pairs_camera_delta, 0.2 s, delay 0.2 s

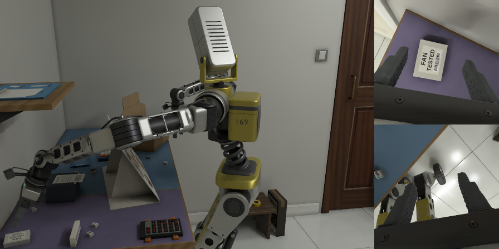R -46 49 1799, 1 96 29, 43 -26 86, 60. L -546 293 1109, -50 86 7, -35 -27 90, 79. Base. Camera 685, -1 -96 -29

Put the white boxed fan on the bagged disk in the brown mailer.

R: position x=+0 y=+0 z=+0 | L: position x=-1 y=+56 z=+16 rotation rx=-0.2 ry=+0.0 rz=+0.1
